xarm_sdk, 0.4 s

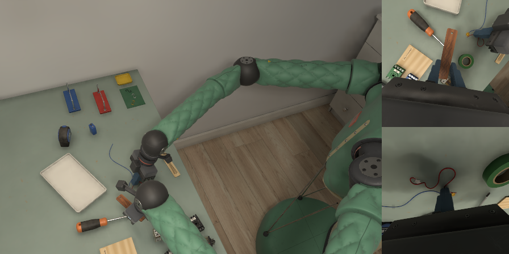R 789 445 816, 21 33 -92, -84 55 0, 0. L 689 588 931, 33 -10 -94, -26 -97 1, 24. Camera 390 992 1988, 22 -59 -78, -89 -44 8
right.set_servo_cartesian([788.9, 445.3, 816.4, 179.7, 22.9, -123.2])
right.set_gripper_position(0)
left.set_servo_cartesian([689.1, 587.7, 931.2, 179.5, -20.0, -15.0])
left.set_gripper_position(186)

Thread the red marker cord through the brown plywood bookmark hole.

right.set_servo_cartesian([788.5, 441.3, 844.5, 179.4, 19.4, -129.0])
left.set_servo_cartesian([682.9, 570.8, 931.0, 180.1, -20.1, -13.8])
left.set_gripper_position(139)
